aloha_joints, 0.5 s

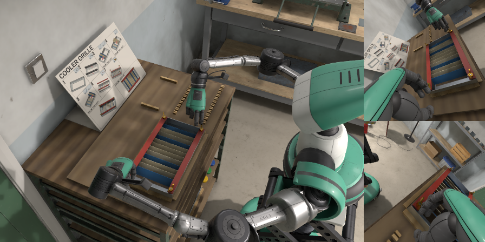R joints 94 38 -75 86 116 -82 -59, 505 -67 84, 0 0 -100, -28 96 0, 30, tips 15 23 125, 23 65 124, 6 71 125, -10 40 66, -22 39 60. L joints 119 55 -93 52 130 -93 -67, 576 370 202, 0 -6 -100, -31 95 -5, 22, tips 15 -28 124, 24 -66 125, 6 -65 125, -10 -40 66, -22 -39 59. Torso joints 204. Base. Camera 228 778 1080, 25 -61 -75, -92 -40 1
[2.068, 0.952, -1.618, 0.913, 2.261, -1.630, -1.169, 0.23, 0.015, -0.028, 0.124, 0.024, -0.066, 0.125, 0.006, -0.065, 0.125, -0.010, -0.040, 0.066, -0.022, -0.039, 0.059, 1.636, 0.664, -1.303, 1.506, 2.018, -1.425, -1.025, 0.32, 0.015, 0.023, 0.125, 0.023, 0.065, 0.124, 0.006, 0.071, 0.125, -0.010, 0.040, 0.066, -0.022, 0.039, 0.060, 0.204, 0.000, 0.000, 0.000]

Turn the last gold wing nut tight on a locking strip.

[2.066, 0.950, -1.619, 0.911, 2.261, -1.629, -1.170, 0.23, 0.015, -0.028, 0.124, 0.024, -0.067, 0.125, 0.006, -0.065, 0.125, -0.010, -0.040, 0.066, -0.022, -0.039, 0.059, 1.633, 0.666, -1.310, 1.631, 2.047, -1.437, -1.043, 0.33, 0.015, 0.023, 0.125, 0.024, 0.070, 0.125, 0.006, 0.071, 0.125, -0.010, 0.040, 0.065, -0.021, 0.039, 0.060, 0.205, 0.000, 0.000, 0.000]
